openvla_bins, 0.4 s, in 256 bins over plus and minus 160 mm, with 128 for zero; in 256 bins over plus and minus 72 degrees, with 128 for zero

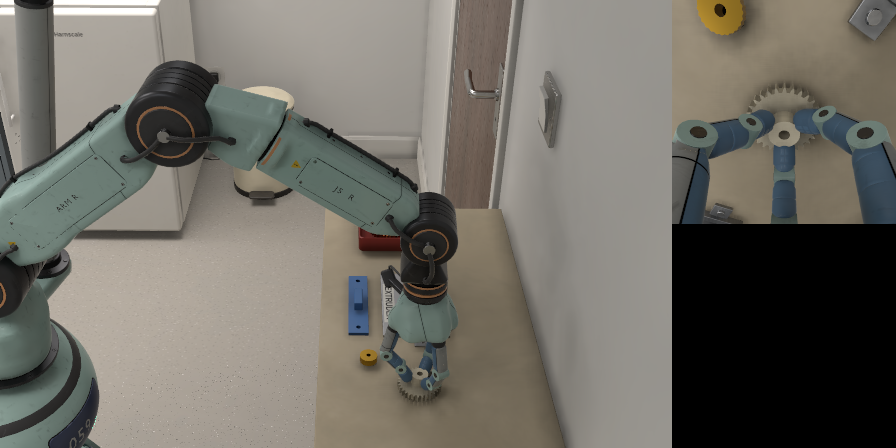R 121 215 1235, 1 83 55, 100 0 -1, 18, tips 0 -17 146, 15 8 146, -15 9 146. Base. Camera 890, 0 -83 -55

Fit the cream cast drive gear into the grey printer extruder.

128 124 125 128 128 128 6 128 128 128 128 128 128 128 128 128 128 128 128
